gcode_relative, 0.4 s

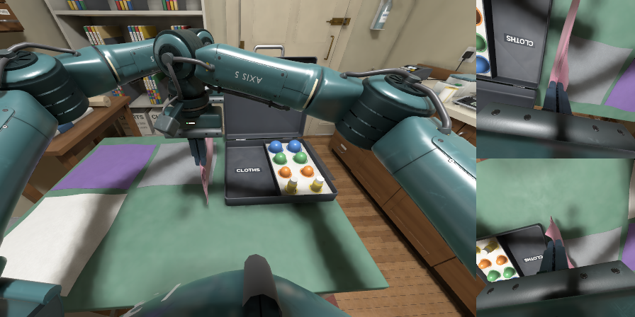R 393 124 172, -1 1 -100, -14 99 1, 2. L 574 150 169, -1 0 -100, -14 99 0, 2. Base. Head 6 40. Camera 114 8 419, 76 8 -65, 10 -100 0

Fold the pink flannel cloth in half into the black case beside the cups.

T2 G91 G1 X0.0 Y0.0 Z0.0 A0.0 B0.0 C0.0 S0.0
M100 (base) 13.5 -10.1 0.0
